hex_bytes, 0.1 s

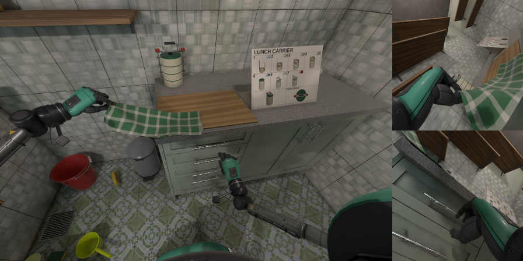R 126 602 404, -19 53 83, -11 -85 52, 17, tips 15 25 124, 15 69 125, 6 44 74, -10 40 66, -21 39 59. L -323 320 461, 35 61 71, -58 74 -35, 0, tips 14 -38 125, 17 -51 126, 7 -45 62, -10 -43 56, -22 -42 51. Base. Head -12 42. Camera 1383, 1 71 71, 100 -1 0

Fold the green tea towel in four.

800800800800800800D328008008008008008008008008008008008008008008007E67F37DA7D67F781FFF3800800800800800800800800800800800800800800800800800800800800
